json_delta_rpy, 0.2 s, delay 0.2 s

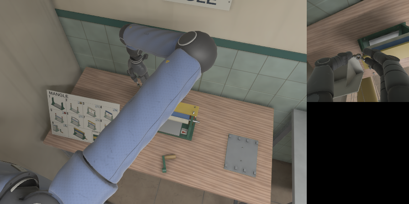R 818 -133 1062, 1 0 -100, -34 -94 -1, 31, tips 0 -27 176, 15 23 176, -15 31 178. Base. Camera 104 -502 2125, 49 20 -85, 34 -94 -2

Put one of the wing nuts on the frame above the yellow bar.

{"arm": {"position": {"x": -21.2, "y": -6.7, "z": -0.3}, "rotation": {"roll": 0.3, "pitch": 0.0, "yaw": 6.6}, "grip": 0.11}}
